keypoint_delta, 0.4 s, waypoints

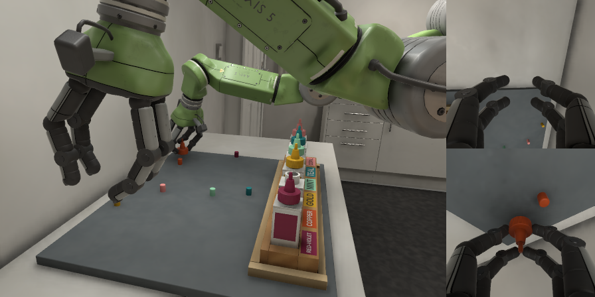R -129 294 945, -27 91 33, -78 0 -62, 28, tips 18 -22 146, 18 22 146, -18 10 143, -18 -9 143. L -121 129 307, -25 97 -2, -95 -24 20, 33, tips 18 24 147, 18 -24 147, -18 -24 146, -18 24 147. Base. Camera 355, 0 31 95, 100 -2 0

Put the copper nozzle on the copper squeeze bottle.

R501452500488499491510499509t500504499i500494498m500508502r500492502 L500452500497498501505500499i500499500m500500500r500500500 B500500500
